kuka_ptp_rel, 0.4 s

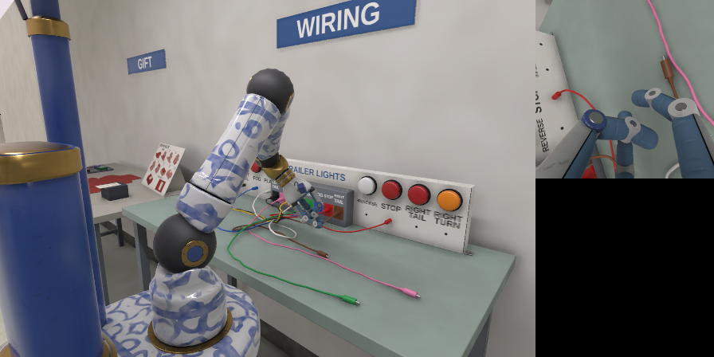R joints 20 33 49 109 -71 76 -48, 532 -21 91, 24 -63 -74, -26 70 -67, 24, tips 0 26 111, 15 9 147, -15 9 146. Torso joints 501. Base. Camera -279 -465 426, 76 61 -22, 62 -78 -1

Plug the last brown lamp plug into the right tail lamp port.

PTP_REL {A1 -5.42, A2 4.81, A3 -2.38, A4 -2.23, A5 6.08, A6 7.06, A7 14.02}
